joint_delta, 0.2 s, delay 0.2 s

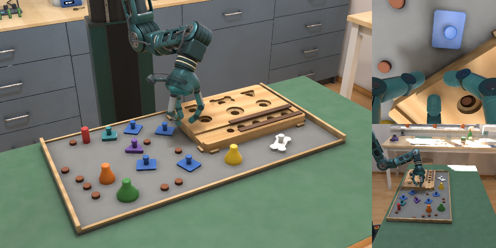R joints -21 10 102 -40 -100 -112, 443 67 74, 0 0 -100, -53 85 1, 28, tips 0 -22 152, 19 11 152, -19 11 152. Torso joints 756. Base. Camera 1495 -284 699, -82 28 -50, 33 94 -2

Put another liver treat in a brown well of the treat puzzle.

R665520486543586383499t500500500i500500500m499501501 B500500500
